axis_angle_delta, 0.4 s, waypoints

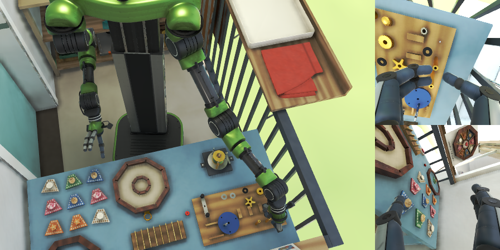R 392 -169 153, 99 7 -15, 16 -26 95, 126, tips 0 -75 146, 12 74 147, -12 74 147. L 669 622 91, 0 0 -100, 93 38 0, 18, tips 0 18 129, 12 -17 130, -12 -17 130. Base. Camera 1011 209 1674, -45 2 -89, -1 100 3

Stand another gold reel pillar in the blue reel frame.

right position: 0.0 0.0 0.0; rotation: 0.99 -0.11 -0.02 0.1; thumb: 0.0 0.0 0.0; index: 0.0 0.0 0.0; middle: 0.0 0.0 0.0
left position: -0.2 0.1 -3.0; rotation: -0.58 -0.39 0.71 0.7; thumb: 0.0 0.0 0.0; index: 0.0 0.0 0.0; middle: 0.0 -0.1 0.0
base: 0.0 0.0 0.0
